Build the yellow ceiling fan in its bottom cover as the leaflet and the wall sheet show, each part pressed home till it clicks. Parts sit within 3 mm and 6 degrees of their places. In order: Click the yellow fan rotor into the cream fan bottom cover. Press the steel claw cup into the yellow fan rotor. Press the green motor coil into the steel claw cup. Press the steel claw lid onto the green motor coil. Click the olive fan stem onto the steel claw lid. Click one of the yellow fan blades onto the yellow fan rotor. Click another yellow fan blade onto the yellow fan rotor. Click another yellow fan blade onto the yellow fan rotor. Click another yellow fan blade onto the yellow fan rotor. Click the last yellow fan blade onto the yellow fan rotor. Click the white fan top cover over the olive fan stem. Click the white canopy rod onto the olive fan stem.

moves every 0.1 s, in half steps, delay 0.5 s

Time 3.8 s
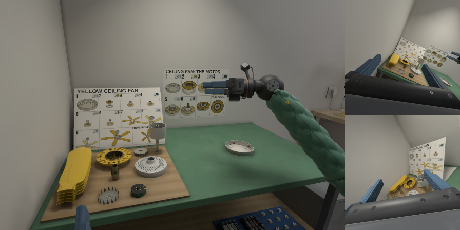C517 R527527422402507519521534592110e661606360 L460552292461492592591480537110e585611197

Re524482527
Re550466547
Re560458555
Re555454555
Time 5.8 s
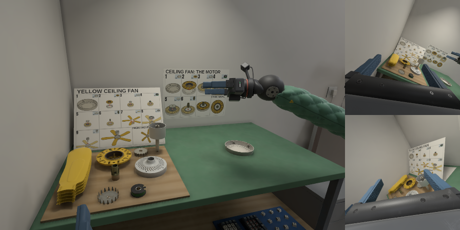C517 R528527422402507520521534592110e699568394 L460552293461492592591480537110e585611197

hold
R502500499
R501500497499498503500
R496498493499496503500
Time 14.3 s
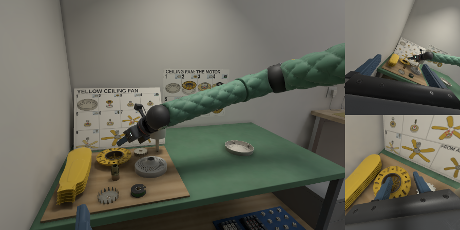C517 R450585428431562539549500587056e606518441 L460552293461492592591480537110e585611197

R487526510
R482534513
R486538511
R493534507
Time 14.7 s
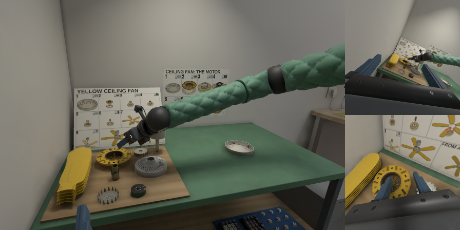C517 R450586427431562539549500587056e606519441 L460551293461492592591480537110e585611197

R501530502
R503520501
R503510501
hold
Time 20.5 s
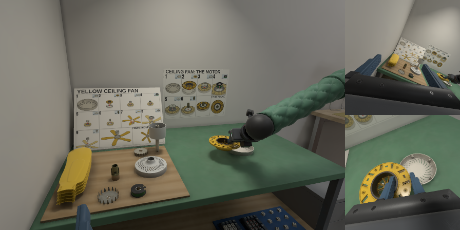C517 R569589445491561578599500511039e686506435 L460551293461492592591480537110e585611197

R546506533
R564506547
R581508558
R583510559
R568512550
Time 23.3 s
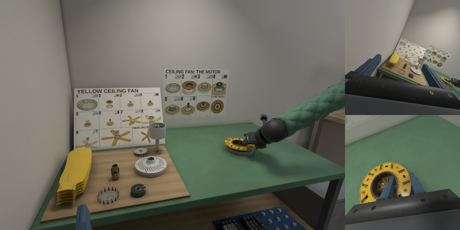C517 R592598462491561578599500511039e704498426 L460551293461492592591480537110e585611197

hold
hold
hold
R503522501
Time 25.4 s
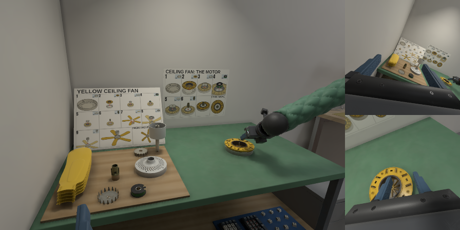C517 R591591461491561578599501511056e706496425 L460551293461492592591480537110e585611197

R405494434497478499500
R404496432497478499500
R401498432497476499500
R402500433498476501500
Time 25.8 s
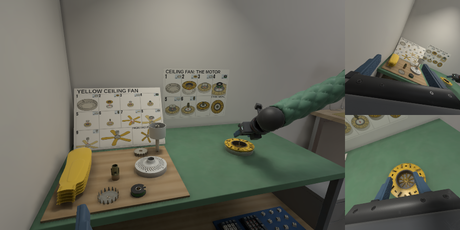C517 R577584452485562577598500518056e701498428 L460551293461492592591480537110e585611197

R404502432498476501500e401530530
R404502432497474499500
R404502432497474499500
R403502430497476499500
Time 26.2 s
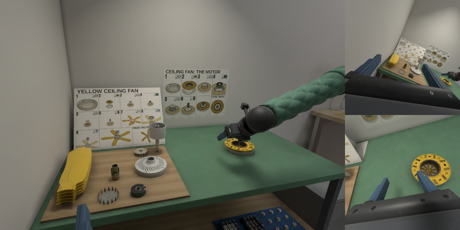C517 R557582438474563573594500533076e686503435 L460551293461492592591480537110e585611197

R404502432497476499500e387524518
R404502432497476499500
R406500431497474499500
R405500429497474499500
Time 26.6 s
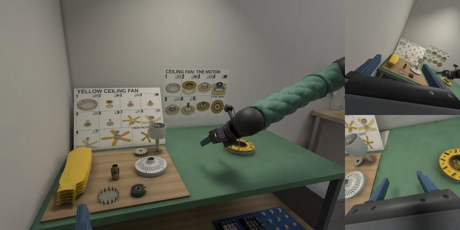C517 R536582424462565566587500550076e669509440 L460551293461492592591480537110e585611197

R406500431499476498500
R406502431499476498500e379512497
R406502431497476499500
R406500431497476499500
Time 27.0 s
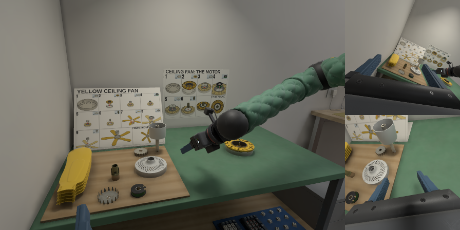C517 R515582410452566558577500564076e649514444 L460551293461492592591480537110e585611197

R405502429498474497500
R407506433499476498500
R408510430497478499500
R411512432497478499500
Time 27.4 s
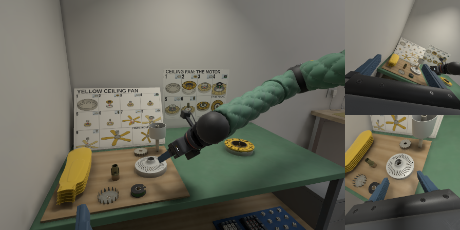C517 R495582395444567548565500576076e628518444 L460551293461492592591480537110e585611197

R418516440499482498500
R432520450499486498500
R455520465500492500500
R476516480
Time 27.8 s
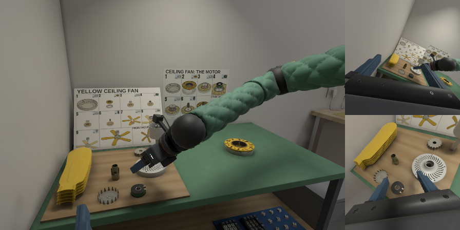C517 R474583381438569537551500586076e607520441 L460551293461492592591480537110e585611197

R492510491498498501500
hold
hold
hold
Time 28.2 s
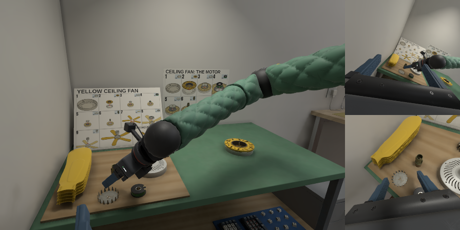C517 R458587369435570528540500592076e589522436 L460551293461492592591480537110e585611197

R495512503
R489524505
R485538507e468514482
R487544506
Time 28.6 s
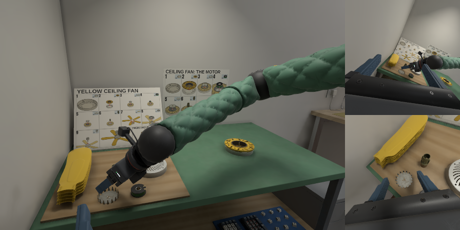C517 R455589367434570527539501592076e586524434 L460551293461492592591480537110e586611197

R492540502
R500532500
R503516501
hold
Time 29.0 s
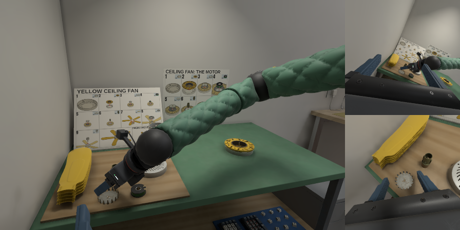C517 R454591367434570527539501592076e585525433 L460551293461492592591480537110e585611197

R503500501
R503500501501500502468
hold
R503500501500500500500
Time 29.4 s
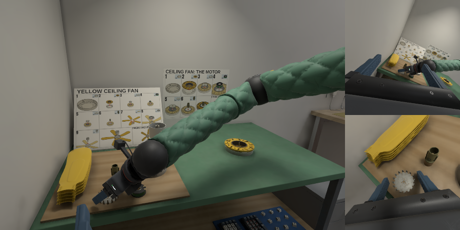C517 R452599368434570527539501592076e583528432 L460551293461492592591480537110e585611197

hold
hold
hold
hold
R503492501
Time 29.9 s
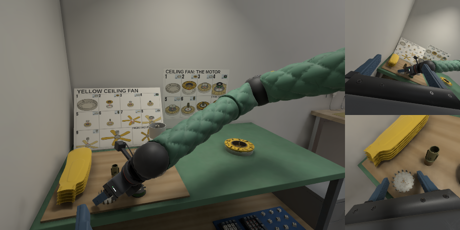C517 R452600368434570528539500592070e584529431 L460551293461492592591480537110e585611197

R503482501
R503470501
R503462501
R503466501
R502476499
R502488499
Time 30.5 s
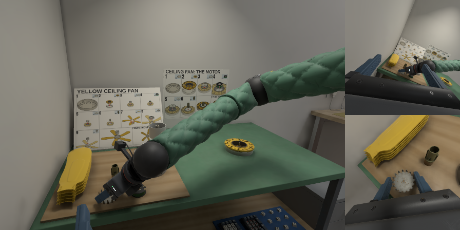C517 R452599368434570528539500592059e584529432 L460551293461492592591480537110e585611197

hold
hold
hold
hold
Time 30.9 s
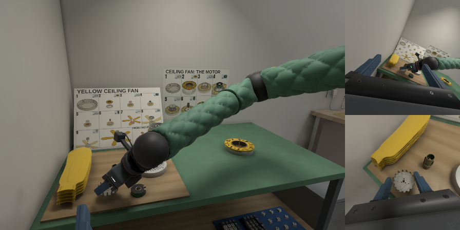C517 R452592368434570528539500592059e584525433 L460551293461492592591480537110e585611197

hold
R504498500
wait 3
R510492505
R520484513
R540476527500504500500
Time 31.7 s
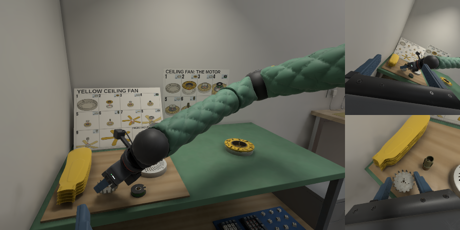C517 R452591368434570528539500592059e584524433 L460551293461492592591480537110e585611197

R558476541500508500500
R577476556500510500500
R589480565500514500500
R597486570500516500500
R597492570500518500500
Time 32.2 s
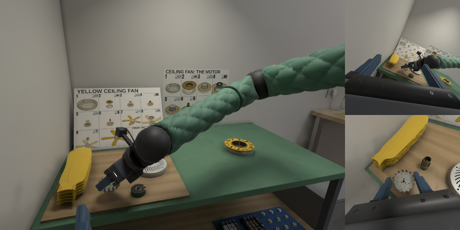C517 R454589369434570528539500592059e586523434 L460551293461492592591480537110e585611197

R594496569500518500500
R597498570500518500500e580484512
R600500570502518499500
R597500570502518499500
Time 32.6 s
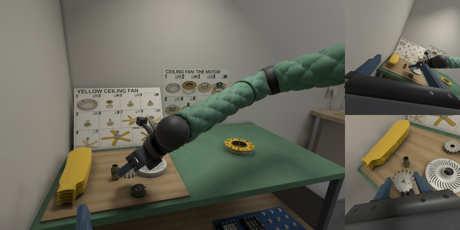C517 R468584380436570532545500589059e601519440 L460551293461492592591480537110e585611197

R598502571500520500500
R596500568500520500500
R596500568500518500500
R597500570500518500500e582480492
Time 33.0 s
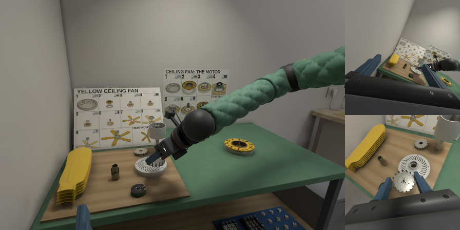C517 R488583394441570540556501583059e622516444 L460551293461492592591480537110e585611197

R600502570500520500500e582472492
R600502570500520500500
R596500568500518500500
R600502570500518500500
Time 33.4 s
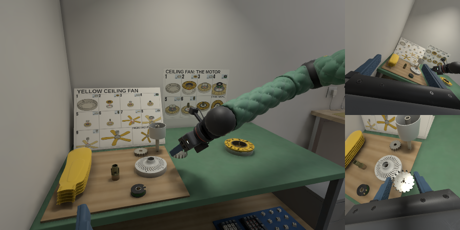C517 R508583409447570548567500574059e644513444 L460551293461492592591480537110e585611197

R599502568500518500500
R599502568500518500500
R597504570502520499500
R599506568500520500500
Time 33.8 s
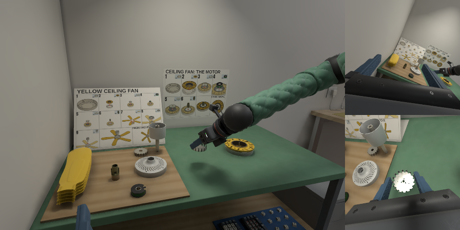C517 R528583423454570554576500565059e665507442 L460551293461492592591480537110e585611197

R599510568500518500500
R599514568500516500500
R586520560500514500500
R572522548500510500500
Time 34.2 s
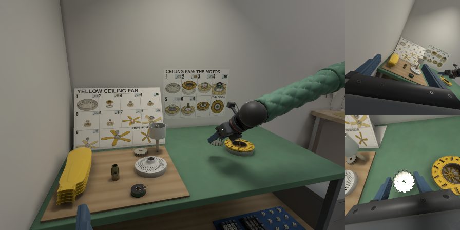C517 R548583437461570560584500554059e685502436 L460551293461492592591480537110e585611197

R549520533500506500500
R531516521
R515510509
hold
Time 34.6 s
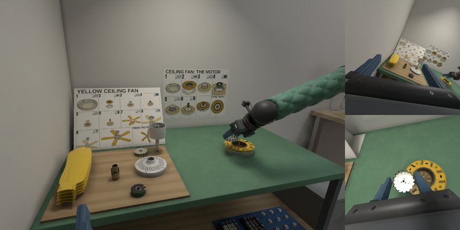C517 R565584450468570564590500544059e701496428 L460551293461492592591480537110e585611197

R502502499
hold
hold
hold
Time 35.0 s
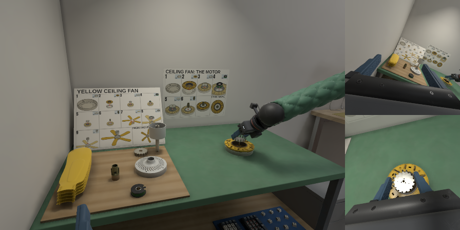C517 R579588459473570566592500538059e707494424 L460551293461492592591480537110e585611197

hold
R501502502
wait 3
R502510499
R500516500
R501518502
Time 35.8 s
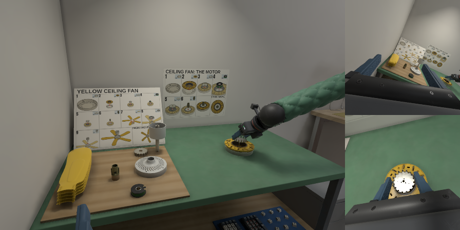C517 R579589460473570566592500538059e707494424 L460551293461492592591480537110e585611197

R503516501
R504516500
R503514501e485502509
R503510501
hold
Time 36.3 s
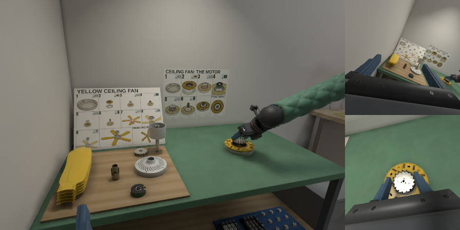C517 R579591460473570566592500538059e706495425 L460551293461492592591480537110e585611197

hold
hold
R503506501
R503510501501500502510
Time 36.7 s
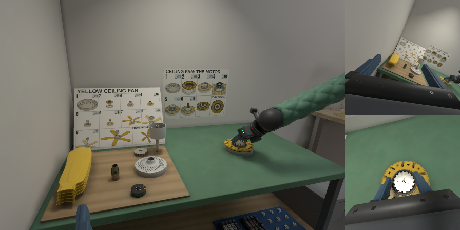C517 R579594460473570566592500538059e705495425 L460551293461492592591480537110e585611197

R503510501501500502508
hold
hold
R502500499
R502496499
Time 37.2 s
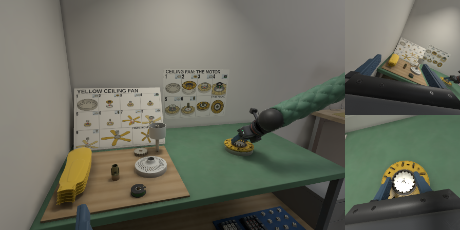C517 R579594460473570566592500538059e705495426 L460551293461492592591480537110e585611197

R503492501
R503492501
hold
hold
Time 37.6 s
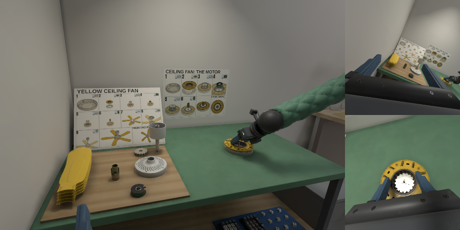C517 R579595460472570566592500538067e705496426 L460551293461492592591480537110e585611197

hold
R503502501500500500460
R503502501500500500460
R503502501500500500460
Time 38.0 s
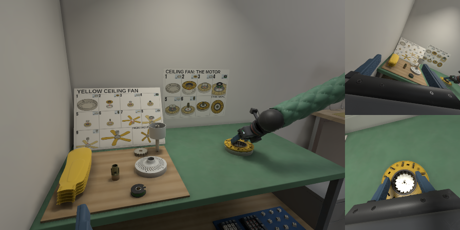C517 R579594460472570566592500538067e705495426 L460551293461492592591480537110e585611197

hold
R503502501500500500467
hold
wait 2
R502506499
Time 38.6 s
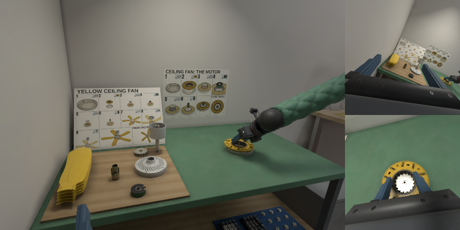C517 R579593460472570566592500538046e705495426 L460551293461492592591480537110e585611197

R501516502
R501524502
R501528502
R501530502
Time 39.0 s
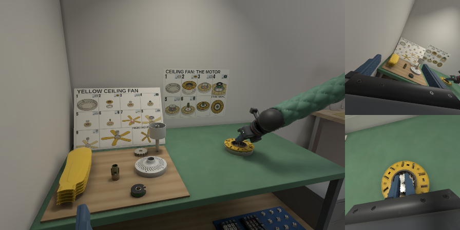C517 R579594460472570566592500538013e705495426 L460551293461492592591480537110e585611197

R503528501
R503526501
R504530500
R504532502
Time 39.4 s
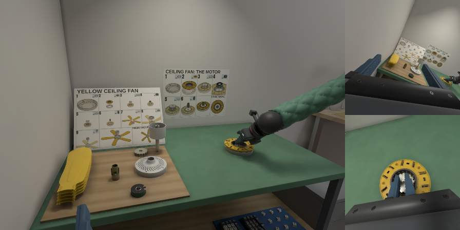C517 R579597460472570566592500538013e704496426 L460551293461492592591480537110e585611197

R506534501496500498500
R506528501
R506520501
R507504503
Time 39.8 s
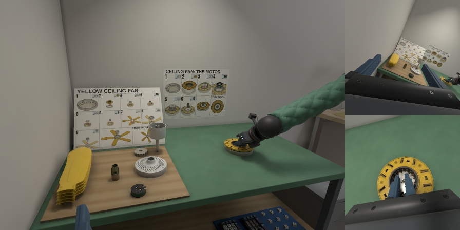C517 R578600460472569567592500538013e702498427 L460551292461492592591480537110e585611197

R507482500
R504468500
R502464496
R502476496500500500540
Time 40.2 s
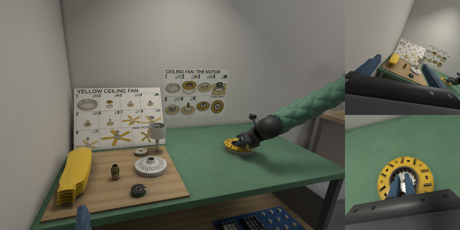C517 R578600460472568568592500538013e702498427 L460552293461492592591480537110e585611197

R503492498500500500540
R503500501498500501540
R503504501498500501525
R503502501
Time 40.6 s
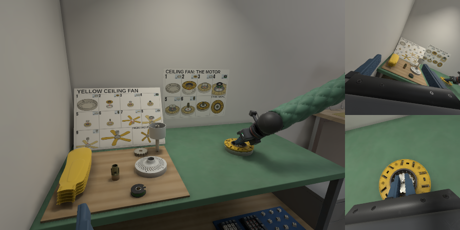C517 R579596460473570566592500538013e704497426 L460551293461492592591480537110e585612197

hold
hold
hold
R503492501
